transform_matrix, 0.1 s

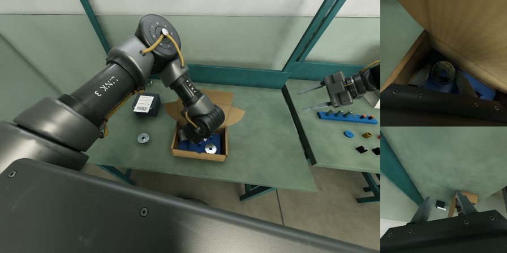R 614 -336 211, 11 64 -76, -86 -32 -39, 61. L 462 97 27, 42 21 -89, 45 -90 0, 61. Base. Camera 120 16 610, 55 13 -82, 23 -97 0
right matrix: 0.495 -0.862 0.111 0.614 -0.702 -0.321 0.636 -0.336 -0.513 -0.393 -0.764 0.211; gripper: 0.061
left matrix: 0.793 0.446 0.416 0.462 0.396 -0.895 0.205 0.097 0.463 0.002 -0.886 0.027; gripper: 0.061
base: 0.000 0.000 0.000

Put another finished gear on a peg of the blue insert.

right matrix: 0.495 -0.862 0.111 0.614 -0.702 -0.321 0.636 -0.336 -0.513 -0.393 -0.763 0.211
left matrix: 0.793 0.446 0.416 0.461 0.395 -0.895 0.205 0.097 0.464 0.002 -0.886 0.035; gripper: 0.069
